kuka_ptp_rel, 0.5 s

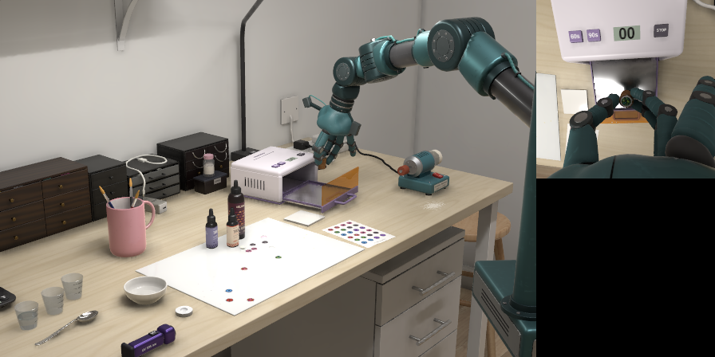R joints -29 57 57 -14 49 79, 700 445 117, 16 27 -95, 79 -61 -4, 16, tips 0 -19 144, 35 100 131, 12 15 147, -12 16 147, -35 100 131. Camera -1246 676 702, 95 -4 -31, -5 -100 -1

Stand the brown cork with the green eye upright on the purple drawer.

PTP_REL {A1 0.72, A2 5.24, A3 -5.14, A4 0.11, A5 -0.05, A6 0.74}
GRIP(14.3)
